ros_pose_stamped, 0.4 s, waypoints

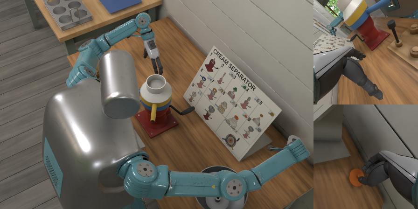R 754 -338 44, 2 0 -100, 87 49 2, 22, tips 15 28 124, 21 65 125, 4 65 125. L 500 339 94, 0 0 -100, 2 100 0, 96, tips 17 23 119, 22 -107 124, 4 -110 125. Base. Camera -66 -697 1333, 30 53 -80, 86 -50 -1
right_pose: {position: {x: 0.7539, y: -0.3381, z: 0.0438}, orientation: {x: 0.505, y: 0.863, z: 0.006, w: 0.005}}
right_gripper: {position: 0.0220}
right_thumb: {thumb_x: 0.0149, thumb_y: 0.0282, thumb_z: 0.1241}
right_index: {index_x: 0.0211, index_y: 0.0651, index_z: 0.1251}
right_middle: {middle_x: 0.0041, middle_y: 0.0652, middle_z: 0.1255}
left_pose: {position: {x: 0.4996, y: 0.3390, z: 0.0937}, orientation: {x: 0.009, y: 1.000, z: -0.001, w: 0.003}}
left_gripper: {position: 0.0960}
left_thumb: {thumb_x: 0.0169, thumb_y: 0.0226, thumb_z: 0.1189}
left_index: {index_x: 0.0220, index_y: -0.1072, index_z: 0.1237}
left_middle: {middle_x: 0.0041, middle_y: -0.1098, middle_z: 0.1253}
base: {forward: 0.0000, left: 0.0000, turn_left: 0.000}

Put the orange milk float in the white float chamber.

right_pose: {position: {x: 0.7546, y: -0.3363, z: 0.0184}, orientation: {x: 0.509, y: 0.861, z: 0.006, w: 0.005}}
right_gripper: {position: 0.0223}
right_thumb: {thumb_x: 0.0150, thumb_y: 0.0280, thumb_z: 0.1242}
right_index: {index_x: 0.0211, index_y: 0.0653, index_z: 0.1252}
right_middle: {middle_x: 0.0042, middle_y: 0.0655, middle_z: 0.1255}
left_pose: {position: {x: 0.4994, y: 0.3388, z: 0.0937}, orientation: {x: 0.009, y: 1.000, z: -0.001, w: 0.002}}
left_thumb: {thumb_x: 0.0169, thumb_y: 0.0218, thumb_z: 0.1195}
left_index: {index_x: 0.0221, index_y: -0.1097, index_z: 0.1231}
base: {forward: 0.0000, left: -0.0002, turn_left: 0.000}
